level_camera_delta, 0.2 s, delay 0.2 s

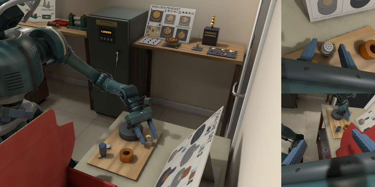R -353 436 602, 58 51 64, 81 -42 -40, 110. L 52 661 782, 41 65 -64, -83 -1 -55, 52. Camera 700, 1 50 87, 100 -3 0

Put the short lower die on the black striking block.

L500500500500500500468
